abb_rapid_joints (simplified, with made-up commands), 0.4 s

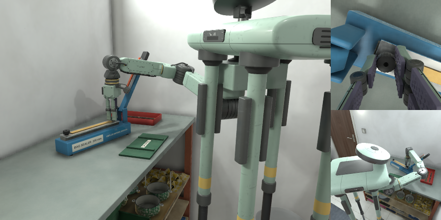R joints -1 103 -79 95 -76 99 -139, 556 398 102, 0 0 -100, -84 54 0, 24. Torso joints 599. Base. Camera -693 552 436, 92 -30 -24, -31 -95 1
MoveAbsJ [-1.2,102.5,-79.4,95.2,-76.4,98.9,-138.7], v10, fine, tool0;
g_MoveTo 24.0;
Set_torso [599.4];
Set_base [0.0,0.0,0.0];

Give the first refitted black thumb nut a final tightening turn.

MoveAbsJ [-1.2,103.1,-79.9,95.1,-75.8,98.8,-132.3], v10, fine, tool0;
g_MoveTo 14.4;
Set_base [-0.1,0.0,0.0];
